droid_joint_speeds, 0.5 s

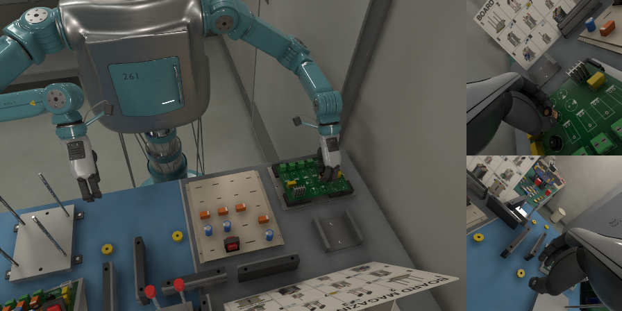R joints 82 47 -77 130 49 -91 78, 445 -157 198, 0 0 -100, 100 0 0, 34, tips 15 23 124, 21 71 125, 4 71 125. L joints -6 54 11 103 52 -59 5, 430 478 42, 0 0 -100, -100 -1 0, 13, tips 15 -32 124, 24 -62 125, 6 -60 126. Torso joints 361. Base. Camera 1000 47 892, -63 16 -76, 23 97 1

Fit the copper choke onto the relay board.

[0.00, 0.00, 0.00, 0.00, 0.00, 0.00, 0.00, 0.65, 0.000, 0.000, 0.000, 0.000, 0.000, 0.000, 0.000, 0.000, 0.000, 0.01, -0.03, -0.03, -0.04, -0.02, 0.04, -0.03, 0.99, 0.000, 0.000, 0.000, 0.000, 0.000, 0.000, 0.000, 0.000, 0.000, 0.000, 0.000, 0.000, 0.000]
